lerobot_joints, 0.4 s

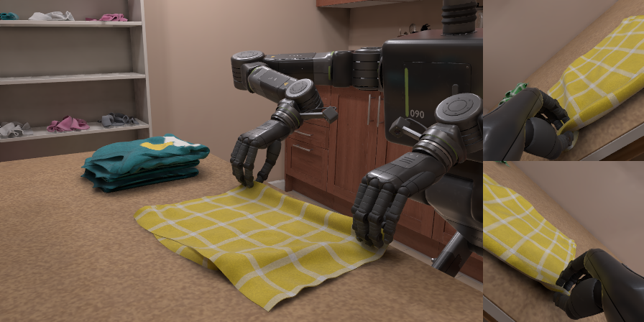R joints 99 56 -104 140 24 -77 91, 458 -159 844, 29 3 -96, 95 9 30, 8, tips 16 37 124, 21 59 125, 4 60 125, -12 60 121, -28 61 110. L joints 90 56 -93 140 24 -80 87, 456 155 844, 29 -3 -96, -95 8 -29, 8, tips 15 -37 123, 21 -60 125, 4 -60 125, -13 -60 121, -28 -61 109. Torso joints 185. Base. Camera 935 562 1122, -51 -82 -26, -85 53 -1
{"right_j1.pos": 98.6, "right_j2.pos": 55.9, "right_j3.pos": -103.5, "right_j4.pos": 139.9, "right_j5.pos": 23.8, "right_j6.pos": -76.6, "right_j7.pos": 91.1, "right_grip.pos": 8, "right_thumb_x.pos": 15.6, "right_thumb_y.pos": 36.8, "right_thumb_z.pos": 123.8, "right_index_x.pos": 20.6, "right_index_y.pos": 59.0, "right_index_z.pos": 124.9, "right_middle_x.pos": 4.2, "right_middle_y.pos": 60.1, "right_middle_z.pos": 125.0, "right_ring_x.pos": -12.3, "right_ring_y.pos": 59.7, "right_ring_z.pos": 121.5, "right_little_x.pos": -27.6, "right_little_y.pos": 61.3, "right_little_z.pos": 109.5, "left_j1.pos": 89.5, "left_j2.pos": 55.7, "left_j3.pos": -93.5, "left_j4.pos": 140.2, "left_j5.pos": 23.6, "left_j6.pos": -80.2, "left_j7.pos": 86.9, "left_grip.pos": 8, "left_thumb_x.pos": 15.4, "left_thumb_y.pos": -36.8, "left_thumb_z.pos": 123.2, "left_index_x.pos": 21.0, "left_index_y.pos": -59.8, "left_index_z.pos": 125.0, "left_middle_x.pos": 3.8, "left_middle_y.pos": -59.6, "left_middle_z.pos": 124.7, "left_ring_x.pos": -12.9, "left_ring_y.pos": -59.7, "left_ring_z.pos": 121.4, "left_little_x.pos": -27.8, "left_little_y.pos": -61.3, "left_little_z.pos": 109.1, "t1.pos": 184.8, "forward.pos": 0.0, "left.pos": 0.0, "turn_left.pos": 0.0}

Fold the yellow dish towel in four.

{"right_j1.pos": 102.3, "right_j2.pos": 55.2, "right_j3.pos": -104.0, "right_j4.pos": 139.0, "right_j5.pos": 32.6, "right_j6.pos": -76.0, "right_j7.pos": 89.4, "right_grip.pos": 25, "right_thumb_x.pos": 14.9, "right_thumb_y.pos": 25.9, "right_thumb_z.pos": 124.3, "right_index_x.pos": 20.7, "right_index_y.pos": 67.1, "right_index_z.pos": 124.9, "right_middle_x.pos": 4.2, "right_middle_y.pos": 67.6, "right_middle_z.pos": 125.0, "right_ring_x.pos": -12.3, "right_ring_y.pos": 67.7, "right_ring_z.pos": 121.5, "right_little_x.pos": -27.6, "right_little_y.pos": 69.7, "right_little_z.pos": 109.6, "left_j1.pos": 91.2, "left_j2.pos": 55.6, "left_j3.pos": -92.1, "left_j4.pos": 139.5, "left_j5.pos": 31.7, "left_j6.pos": -80.5, "left_j7.pos": 84.8, "left_grip.pos": 25, "left_thumb_x.pos": 14.9, "left_thumb_y.pos": -25.9, "left_thumb_z.pos": 124.3, "left_index_x.pos": 21.0, "left_index_y.pos": -67.4, "left_index_z.pos": 125.5, "left_middle_x.pos": 3.9, "left_middle_y.pos": -67.9, "left_middle_z.pos": 125.2, "left_ring_x.pos": -12.9, "left_ring_y.pos": -68.1, "left_ring_z.pos": 121.4, "left_little_x.pos": -27.8, "left_little_y.pos": -69.9, "left_little_z.pos": 109.1, "t1.pos": 184.7, "forward.pos": 0.0, "left.pos": 0.0, "turn_left.pos": 0.0}
